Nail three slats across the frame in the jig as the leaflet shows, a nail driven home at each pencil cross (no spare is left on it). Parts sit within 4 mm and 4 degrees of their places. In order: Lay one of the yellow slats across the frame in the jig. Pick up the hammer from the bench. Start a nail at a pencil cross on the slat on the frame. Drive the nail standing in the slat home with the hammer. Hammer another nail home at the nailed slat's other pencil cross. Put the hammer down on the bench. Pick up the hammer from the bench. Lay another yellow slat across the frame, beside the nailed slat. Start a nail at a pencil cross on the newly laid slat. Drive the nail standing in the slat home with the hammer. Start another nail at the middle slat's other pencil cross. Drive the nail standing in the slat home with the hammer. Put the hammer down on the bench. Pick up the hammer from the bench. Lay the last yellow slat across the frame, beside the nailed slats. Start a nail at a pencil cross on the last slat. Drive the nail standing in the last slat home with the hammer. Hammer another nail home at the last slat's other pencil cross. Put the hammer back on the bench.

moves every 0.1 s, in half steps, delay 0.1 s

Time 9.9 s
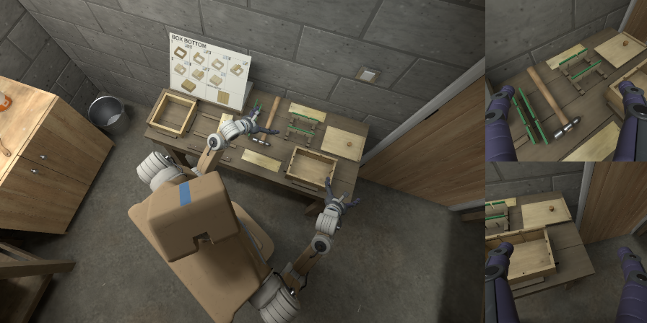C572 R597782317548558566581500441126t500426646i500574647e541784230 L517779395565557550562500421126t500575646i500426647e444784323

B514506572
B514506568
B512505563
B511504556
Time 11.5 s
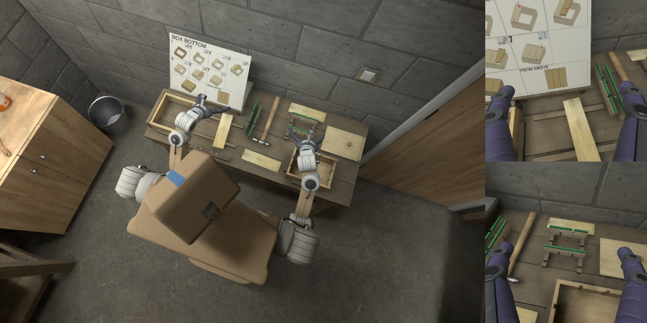C572 R565782378516557580598500480126t500426646i500574647e550784275 L460779415538557573589500454126t500575646i500426647e423784320

Re547488502
Re554484504
Re554480506
R497498497500496500500t500505500i500494500e547480509 Lt500495500i500506500
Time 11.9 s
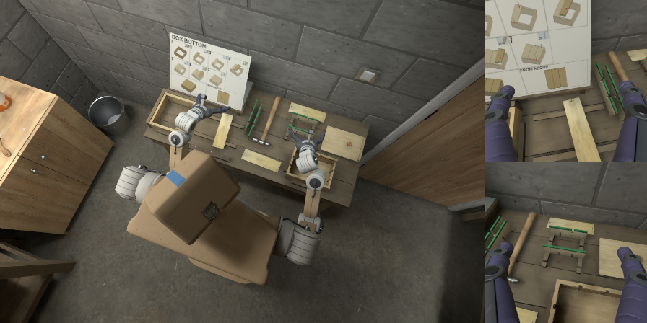C572 R565781378517557580598500479126t500426646i500574647e560782275 L460779415538557573589500454126t500575646i500426647e423784320

R483510492498484500500t500512500i500488500e511494507 Lt500488500i500512500
R472522487496472499500t500512500i500489500 Lt500488500i500512500
R465526484496464499500t500510500i500489500 Lt500490500i500511500
R465526484494462499500t500507500i500489500 Lt500493500i500511500
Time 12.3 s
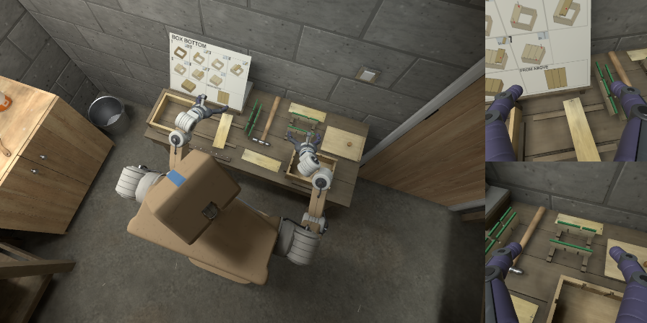C572 R561785376506558581600499494109t500437646i500562647e564780275 L460779415538557573589500454108t500563646i500438647e423784320

R465528484495462497500t500505500i500489500e527490500 Lt500495500i500511500
R467526484495464497500t500505500i500489500e532488495 Lt500495500i500511500
R467526484494464499500t500506500i500496500e527488498 Lt500494500i500511500
R465526484494464499500t500507500i500496500e529484500 Lt500493500i500511500
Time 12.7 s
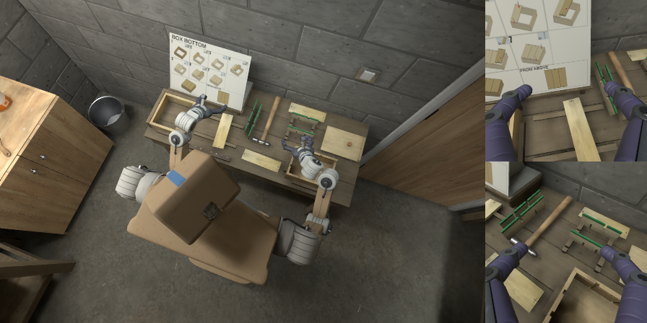C572 R553791373485561578598497521089t500444646i500550647e567779274 L460779415538557573589500454089t500556646i500450647e423784320

R465526484496462499500t500508500i500497500e537482500 Lt500492500i500511500
R467524484496464499500t500503500i500489499e538478503 Lt500492500i500512500
R466526486497464497500i500498500e537476508 Lt500492500i500512500
R466526486497464497500t500501500e532474513 Lt500492500i500511500
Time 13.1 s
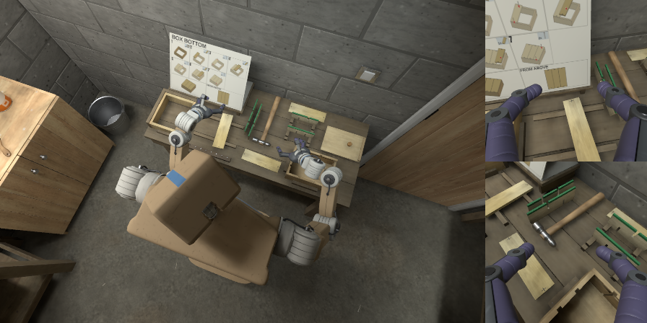C572 R545798370466564569588497547076t500451647i500544647e574776274 L460779415538557573589500454066t500546646i500463647e423784320

R464526486495462497500t500502499e528474521 Lt500492500i500505500
R464524486494462499500e525472526 Lt500489500i500504500
R464524486494464499500t500501500e520472529 Lt500488500
R464524486497464497500e515472532 Lt500494498i500512497
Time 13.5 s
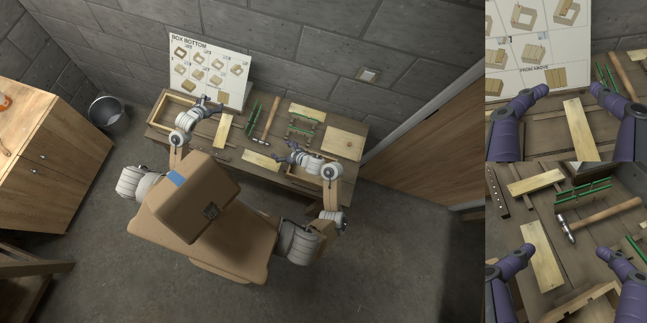C572 R537804367450567554572498569076t500453646i500546647e580770277 L460779415538557573589500454047t500535647i500471647e423784320

R464526486497464497500e510474537 Lt500496500i500501500
R464526486497464497500e506472545 Lt500498500
R464524486494464499500e499472549 Li500495501
R466522486494466499500e488476551 Lt500499500
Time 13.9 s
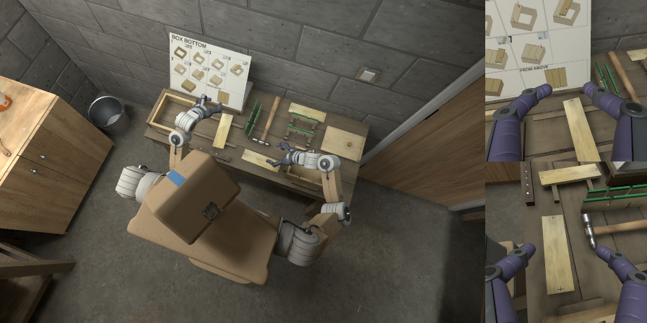C572 R529811363438570535548499588076t500453646i500546647e583763287 L460779415538557573589500454038t500529646i500473647e423784320

R477514491498478498500e488486534
hold
hold
hold
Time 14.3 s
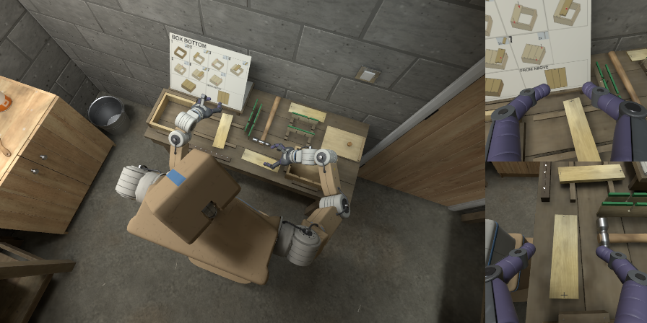C572 R526813362435571528539499592076t500453646i500546647e581762290 L460779416538557573589500454039t500528646i500472647e423784320

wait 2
R497496497
R497494497
hold
R498496498
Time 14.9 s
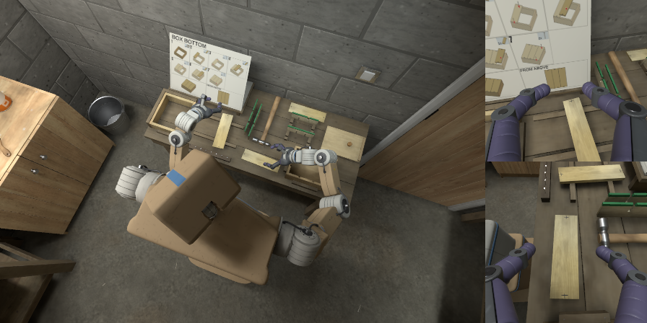C572 R526813362435571528539499592076t500453646i500546647e581762290 L460779415538557573589500454039t500528646i500472647e423784320

hold
hold
R485534505t500502500i500497500
R471572510t500507499i500488499
R469584511500498500500t500503500i500495500
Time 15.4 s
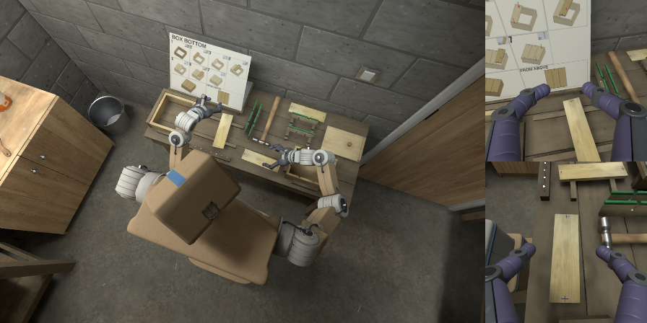C572 R524818363435571528539500592074t500454646i500545647e580763291 L460779415538557573589500454039t500528646i500472647e423784320

R473580510t500499500i500502500
R482564506
R491544502
R496536499
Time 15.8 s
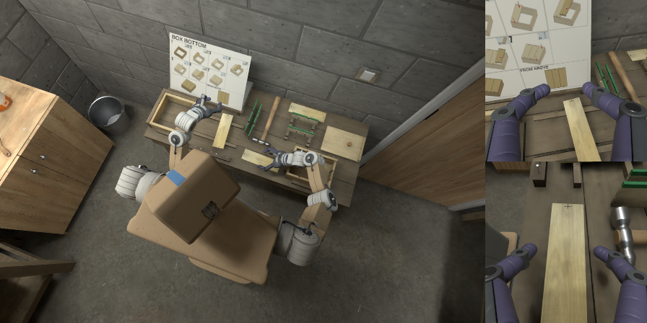C572 R519834365434570527538500592072t500455646i500543647e571766295 L460779416538557573589500454039t500528646i500472647e423784320

R498532498
R498518498
R500504498
hold
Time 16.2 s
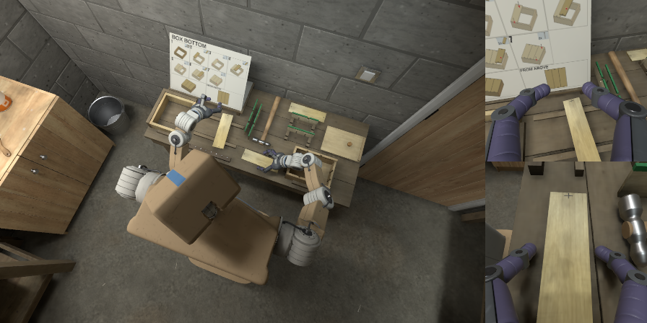C572 R519840365435571527538500592073t500455646i500544647e568766298 L460779416538557573589500454039t500528646i500472647e423784320

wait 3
R498498498
R498500498
R498500498
hold
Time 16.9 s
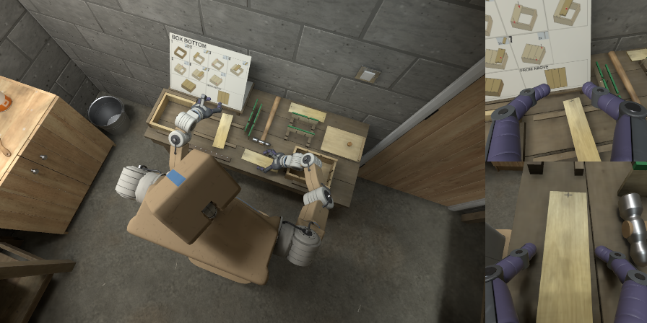C572 R519841365435571527538500592073t500455646i500544647e567766298 L460779415538557573589500454039t500528646i500472647e423784320

R498498498
R498500498
hold
R498498498
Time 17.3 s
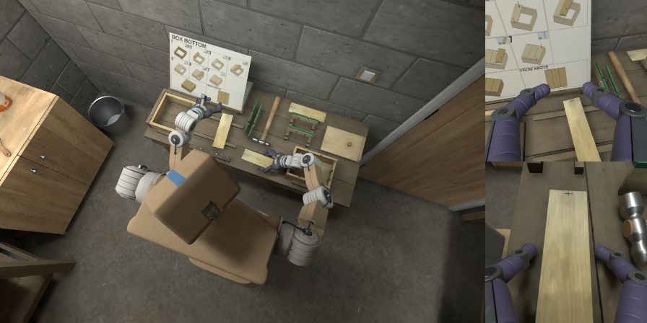C572 R519842365435571527538500592073t500455646i500544647e567766298 L460779415538557573589500454039t500528646i500472647e423784320

R499500496
hold
R498500498
hold
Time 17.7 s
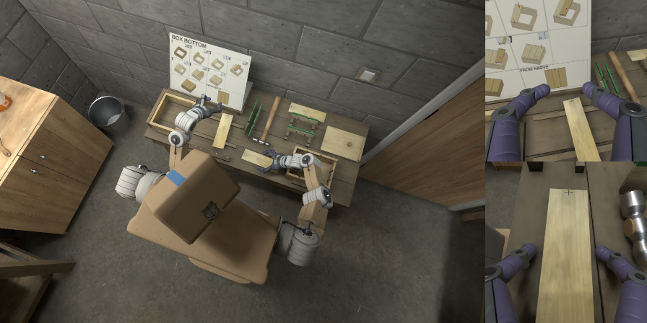C572 R519842365435571527538500592073t500455646i500544647e567766298 L460779415538557573589500454039t500528646i500472647e423784320

R498500498
Ri500501500
R498496498
hold
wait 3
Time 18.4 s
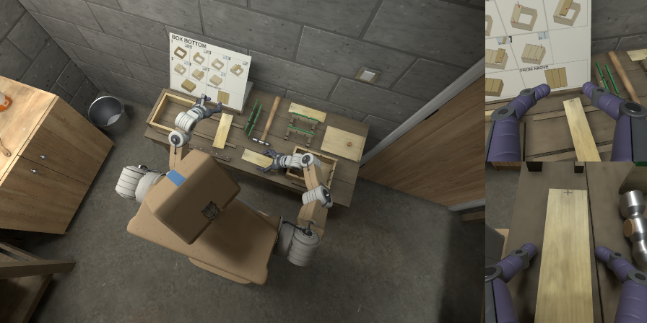C572 R519842365435571527538500592074t500454646i500545647e567766299 L460779415538557573589500454039t500528646i500472647e423784320

hold
Rt500505500i500495500
hold
Rt500505500
Rt500505500i500495500
Rt500505500i500495500
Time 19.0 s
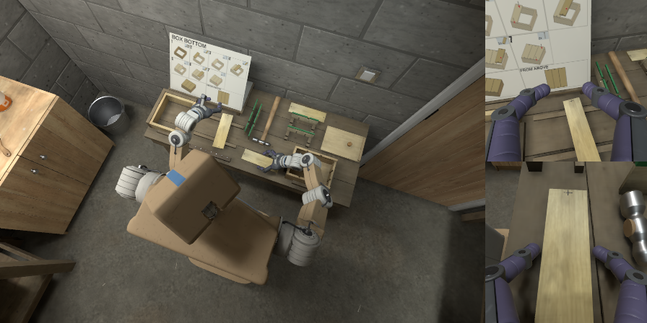C572 R519842365435571527538500592065t500459646i500541647e567766299 L460779415538557573589500454039t500528646i500472647e423784320

Rt500505500i500495500
Rt500505500i500495500
Rt500505499i500493499
Rt500516496i500476494
Rt500527492i500460487
Rt500530490i500456483
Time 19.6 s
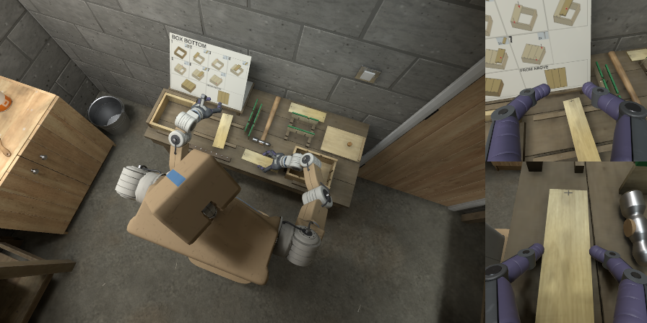C572 R519842365435571527538500592055t500465646i500537646e567766299 L460779416538557573589500454039t500528646i500472647e423784320

Rt500531490i500455483
R501502494t500530490
hold
hold
R499498494
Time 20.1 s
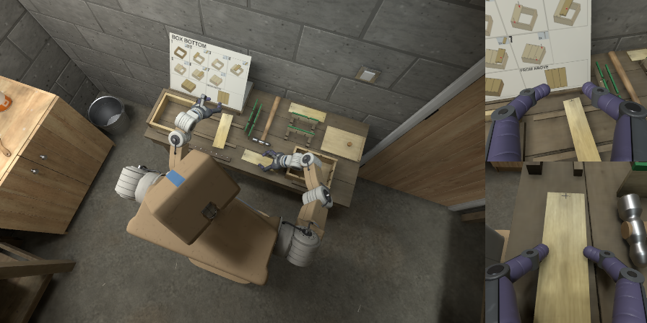C572 R519841366434570528538499592042t500470645i500529645e567766299 L460779415538557573589500454039t500528646i500472647e423784320

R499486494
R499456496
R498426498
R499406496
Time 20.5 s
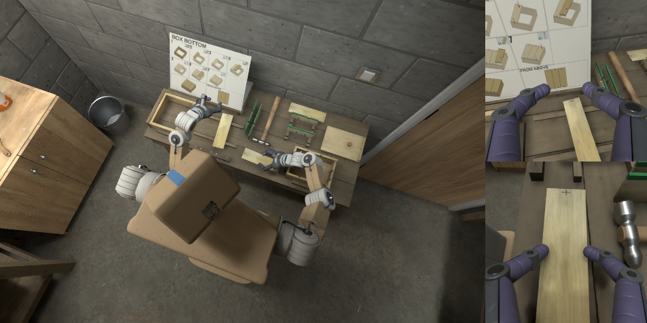C572 R519833365435571528539499592042t500471645i500529646e571766295 L460779416538557573589500454039t500528646i500472647e423784320

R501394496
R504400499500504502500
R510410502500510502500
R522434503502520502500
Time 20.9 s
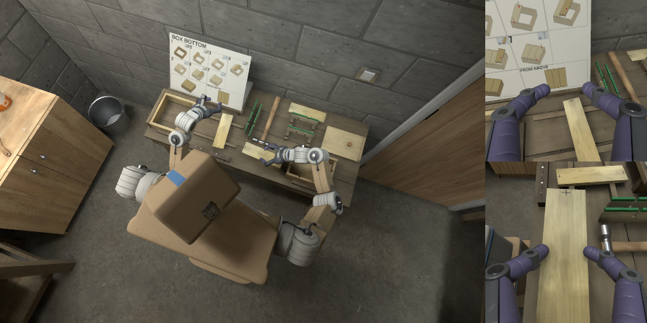C572 R520814365436571529541499591042t500471645i500529646e576764293 L460779415538557573589500454039t500528646i500472647e423784320

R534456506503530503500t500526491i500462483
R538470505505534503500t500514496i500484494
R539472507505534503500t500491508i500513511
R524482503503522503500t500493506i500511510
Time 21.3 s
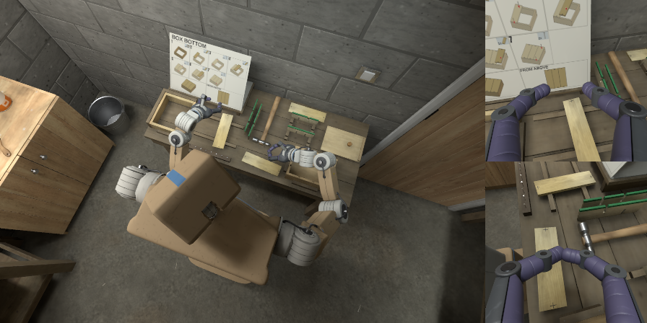C572 R528805367443569545560498580000t500491641i500502638e581765287 L460779415538557573589500454039t500528646i500472647e423784320

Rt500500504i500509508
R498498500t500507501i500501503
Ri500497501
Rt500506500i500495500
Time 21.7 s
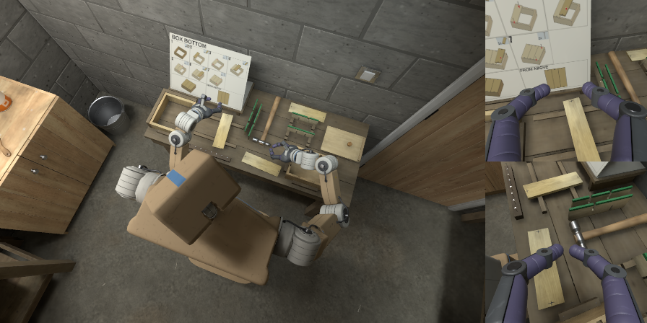C572 R530804368445568549565498576004t500490646i500511647e582766283 L460779416538557573589500454039t500528646i500472647e423784320

R497502495500498500500t500487500i500511500
R492514492500496500500t500475500i500524500
R488524491498492500500t500465500i500535500
R488526491498490498500t500473500i500528500
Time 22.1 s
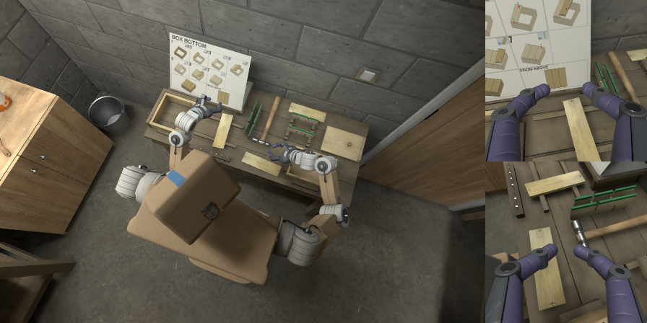C572 R529806367444568548563498577030t500476646i500522647e581767283 L460779415538557573589500454039t500528646i500472647e423784320

R488526491498490498500
R486526489500492500500
R486526489500492500500
R488526491498492498500
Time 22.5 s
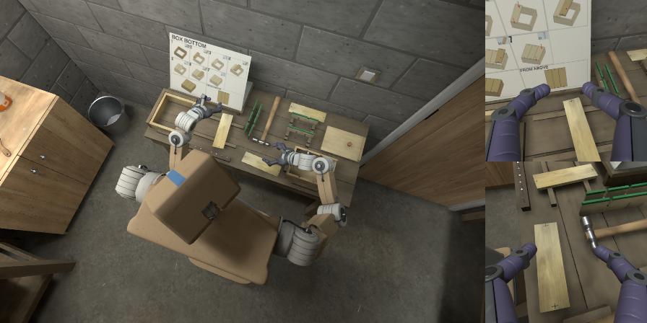C572 R526813365441569543558499582073t500455646i500544647e580768283 L460779416538557573589500454039t500528646i500472647e423784320

R488526491498492498500
R488526491498490500500
R488526491498490500500
R488526491500492500500
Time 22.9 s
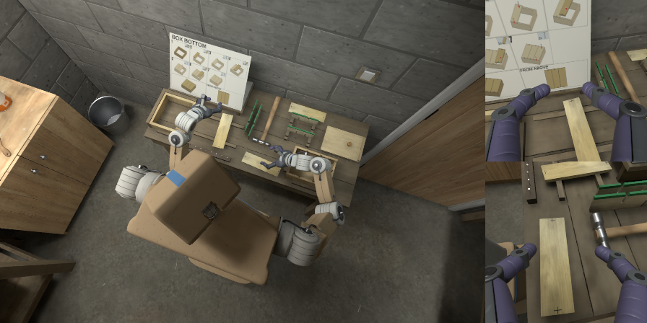C572 R523820363439570537551499586074t500455646i500545647e577769285 L460779415538557573589500454039t500528646i500472647e423784320

R488526491500492500500
R490526490498492498500
R490524491498492498500
R488526491498492500500
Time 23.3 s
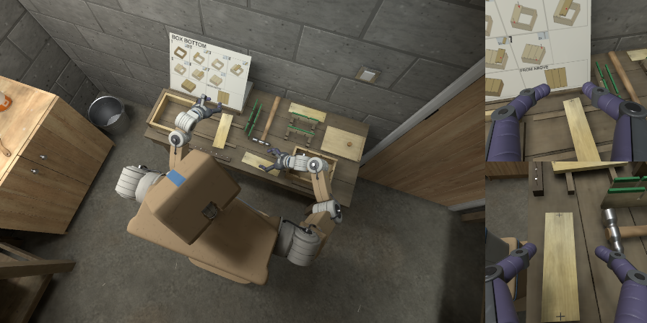C572 R521826362437570533546500589074t500455646i500545647e576769286 L460779415538557573589500454039t500528646i500472647e423784320

R489524493500492500500
R493524494500494498500
R495524495
R495524495
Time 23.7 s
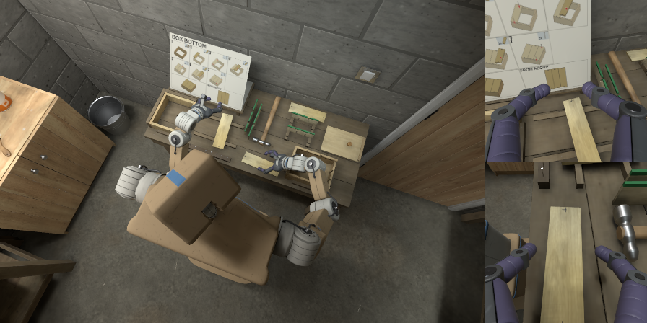C572 R520832361436571530542500591074t500455646i500545647e574769288 L460779416538557573589500454039t500528646i500472647e423784320

R497524495
R498524498
R500522500500500500500
R498522498
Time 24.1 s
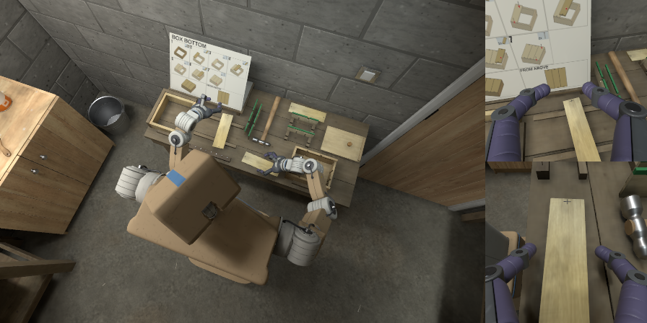C572 R519837361436571530542500591074t500455646i500545647e572770289 L460779415538557573589500454039t500528646i500472647e423784320

R498518498
hold
hold
hold
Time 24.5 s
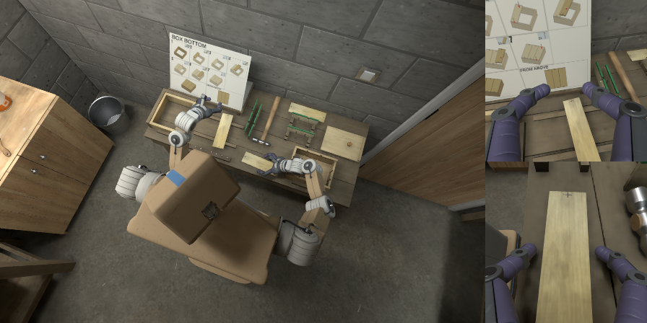C572 R519841361436571530542500591074t500455646i500545647e570771290 L460779416538557573589500454039t500528646i500472647e423784320

R501498496
hold
R498500498
hold
R498500498
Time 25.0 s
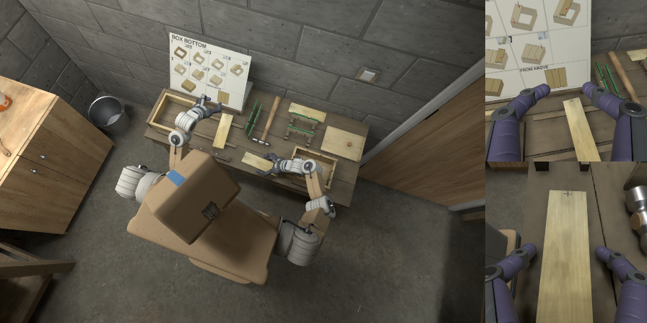C572 R519841360436571530542500591074t500455646i500545647e570771290 L460779415538557573589500454039t500528646i500472647e423784320

R498500498
R498500498
R498500498
R498500500
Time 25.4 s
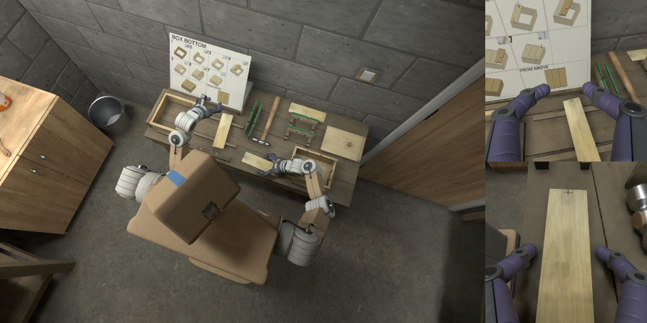C572 R519842360436571530542500591074t500455646i500545647e570771290 L460779415538557573589500454039t500528646i500472647e423784320

R498502500
hold
Ri500501500
hold
Ri500502500
hold
Rt500505500i500495500
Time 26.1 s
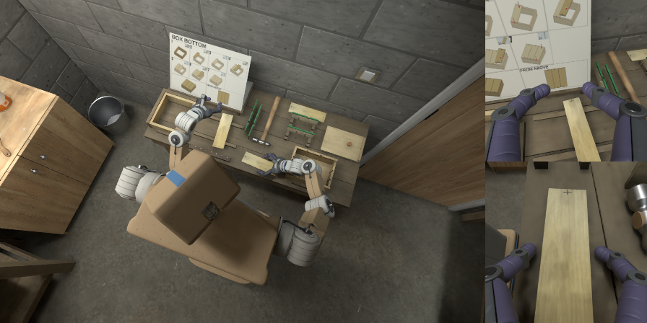C572 R519842361436571530542500591073t500454646i500544647e569771290 L460779415538557573589500454039t500528646i500472647e423784320

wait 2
Rt500505500i500495500
Rt500505500i500495500
hold
Rt500505500i500495500
Rt500505500i500495500
Rt500505500i500495500
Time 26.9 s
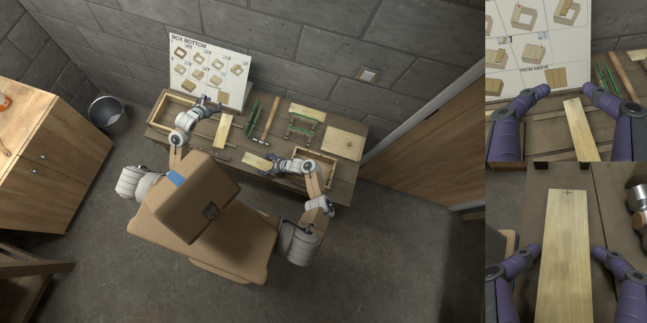C572 R519842361436571530542500591062t500461646i500539647e569771291 L460779415538557573589500454039t500528646i500472647e423784320

Rt500505500i500500501
Rt500505500i500501500
R501502496t500505500
Rt500503499i500495499
Rt500508498i500486498
Rt500513497i500479496
Rt500514497i500479496
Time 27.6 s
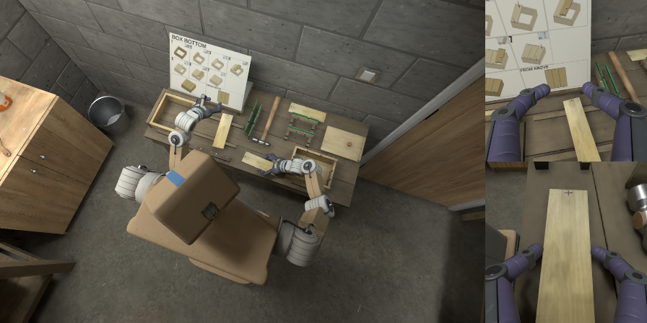C572 R519842361436570530542500591058t500464646i500538646e569770291 L460779415538557573589500454039t500528646i500472647e423784320

Rt500515497i500479496
Ri500479496
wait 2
R499494496
R499482496
R498454498
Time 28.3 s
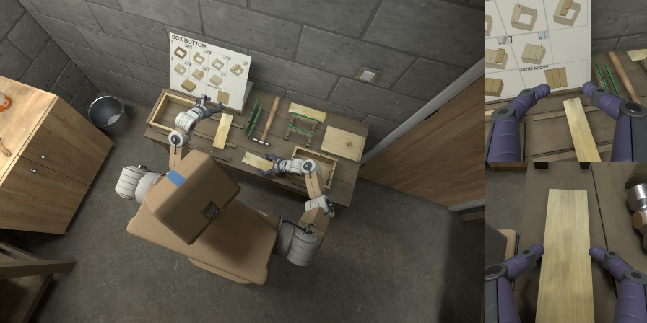C572 R519842360436571530542500591055t500465646i500536646e569771290 L460779416538557573589500454039t500528646i500472647e423784320

R500428498
R500408498
R498400500t500511498i500485497
R504398501500502500500t500509499i500489498
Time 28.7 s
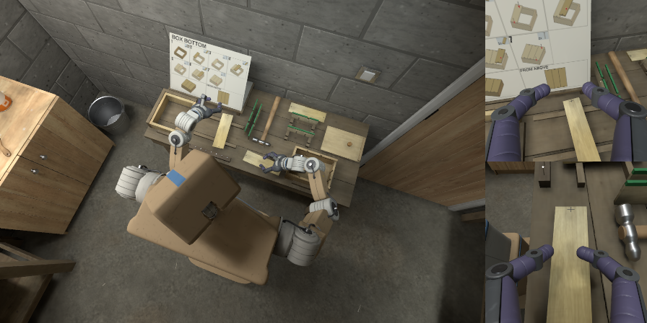C572 R519829360436571530542500591024t500478643i500518643e574770288 L460779415538557573589500454039t500528646i500472647e423784320

R506422501t500499503i500503504e529474509
R502462500500502502500t500497504i500505505e519480508
R500490498500500502500t500498503i500504504
Rt500503501i500499502
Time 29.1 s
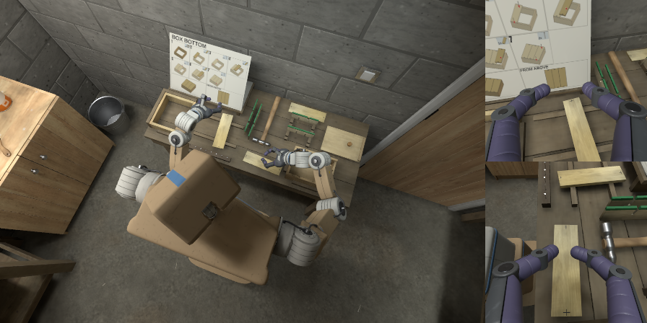C572 R520813361437571531544500590018t500481645i500515645e579765288 L460779415538557573589500454039t500528646i500472647e423784320

Rt500505500i500496501
Rt500505500i500496500
Rt500505500i500495500
Rt500505500i500494500
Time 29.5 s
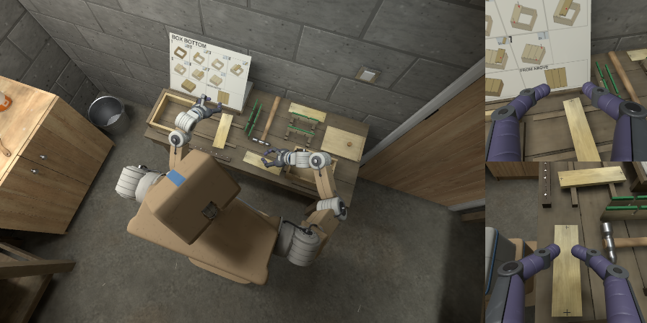C572 R520813361436571531543500590012t500485646i500513647e579765288 L460779415538557573589500454039t500528646i500472647e423784320

Rt500505500i500495500
Rt500505500i500495500
R498502498t500489500i500512500
R500516498t500475500i500525500
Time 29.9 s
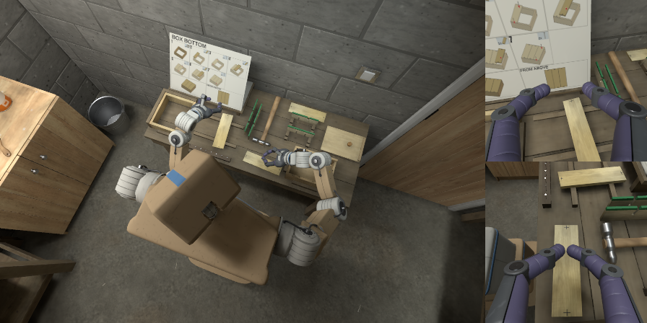C572 R520813361436571531543500590000t500491646i500508647e579765288 L460779415538557573589500454039t500528646i500472647e423784320

R500526500500498500500t500471501i500535500
R500528500t500475500
R500528500
R500528498
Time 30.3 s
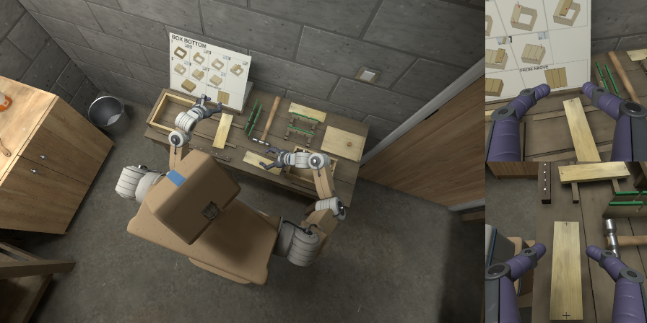C572 R521818361436571530542500591058t500463647i500537647e578766288 L460779415538557573589500454039t500528646i500472647e423784320

R500528498500498500500
R500526500
R500528500500498498500
R498528498
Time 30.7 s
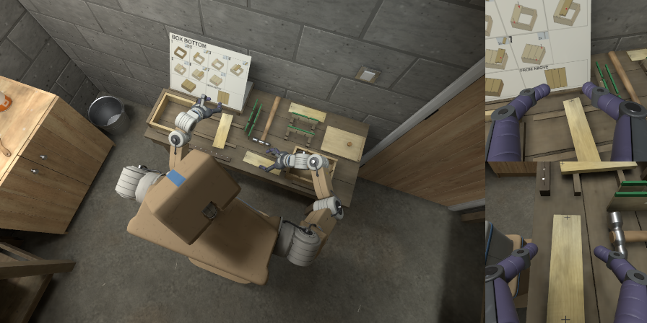C572 R521825361435570529541500591071t500456646i500543647e576767289 L460779415538557573589500454039t500528646i500472647e423784320

R500526500
R500526498500498500500
R498524498
R498522500
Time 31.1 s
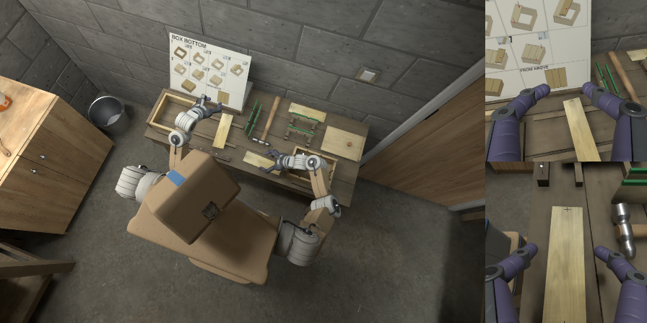C572 R521832361435571528540500592071t500456646i500543647e574768290 L460779415538557573589500454039t500528646i500472647e423784320

R500522498
R498520498
R498520498
R498522498
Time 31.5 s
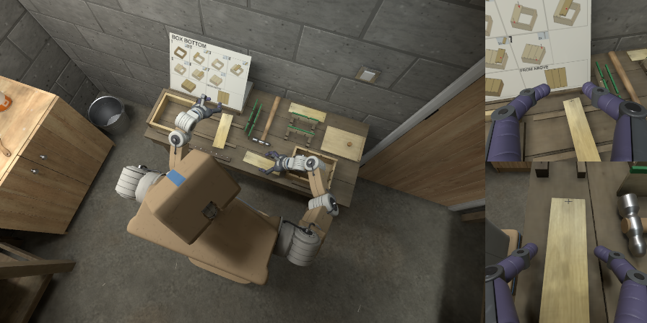C572 R521837362435571528540500592071t500456646i500543647e572768292 L460779415538557573589500454039t500528646i500472647e423784320

R500516498
R500506498
R498500498
hold
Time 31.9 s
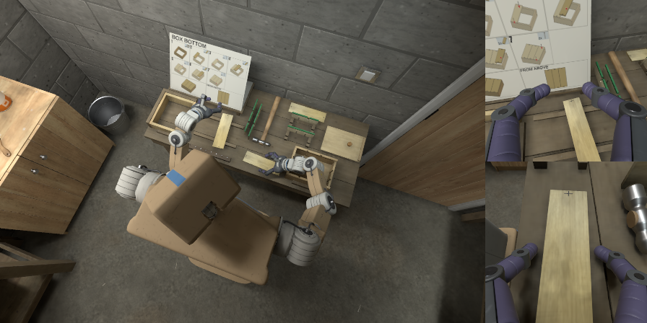C572 R521841362435571528540500592071t500456646i500543647e570768293 L460779416538557573589500454039t500528646i500472647e423784320

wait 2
R498498498
R498500498
R498502498
R500502498
